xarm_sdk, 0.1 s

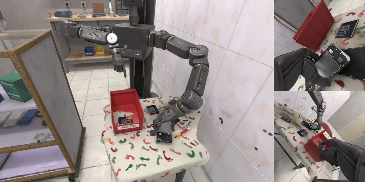R 365 49 746, -1 -3 -100, 70 71 -3, 0, tips 28 65 80, 24 92 102, 4 34 54, -8 31 49, -18 32 46. L 548 383 598, 10 4 -99, -23 97 1, 70, tips 14 2 104, 17 -80 106, 3 -81 105, -11 -81 102, -23 -76 91. Camera 1027 434 1127, -76 -32 -56, -39 92 0
right.set_servo_cartesian([365.3, 49.5, 746.5, -178.1, 0.9, 135.3])
right.set_gripper_position(0)
right.move_thumb(27.7, 65.5, 79.5)
right.move_index(24.1, 92.4, 101.9)
right.move_middle(4.3, 33.8, 54.1)
right.move_ring(-8.2, 31.3, 49.3)
right.move_little(-18.4, 31.5, 45.8)
left.set_servo_cartesian([548.1, 383.5, 597.5, 179.2, 5.9, -166.8])
left.set_gripper_position(737)
left.move_thumb(13.6, 1.9, 104.4)
left.move_index(17.2, -80.4, 105.5)
left.move_middle(3.0, -80.8, 105.0)
left.move_ring(-11.2, -80.9, 102.0)
left.move_little(-23.2, -75.7, 91.5)

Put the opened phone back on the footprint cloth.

right.set_servo_cartesian([365.4, 49.6, 746.4, -178.1, 0.9, 135.3])
right.move_thumb(27.8, 65.8, 79.7)
right.move_index(23.9, 92.2, 101.6)
right.move_middle(4.3, 33.8, 54.0)
right.move_ring(-8.2, 31.4, 49.3)
right.move_little(-18.3, 31.5, 45.4)
left.set_servo_cartesian([586.4, 393.4, 597.3, 179.5, 6.2, -155.7])
left.set_gripper_position(581)
left.move_thumb(13.8, -22.8, 104.2)
left.move_index(17.0, -69.8, 106.6)
left.move_middle(3.3, -73.7, 104.9)
left.move_ring(-10.6, -77.2, 102.4)
left.move_little(-23.5, -76.9, 91.0)
